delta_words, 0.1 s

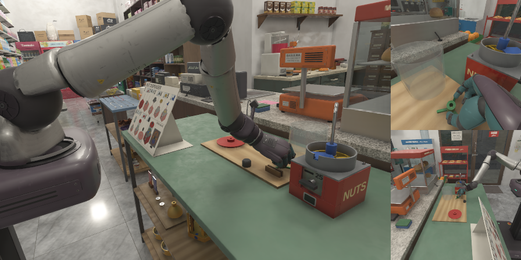R 261 349 691, 34 82 46, 81 0 -59, 18, tips 15 24 124, 15 71 125, 7 43 74, -10 40 66, -22 39 59. Base. Camera 391, -2 31 95, 100 7 0

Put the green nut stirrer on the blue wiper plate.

R right 4 down 11 away 5 tipaway 0 close 4t500504500i500497500m500500500r500500501l500500500 B500500500
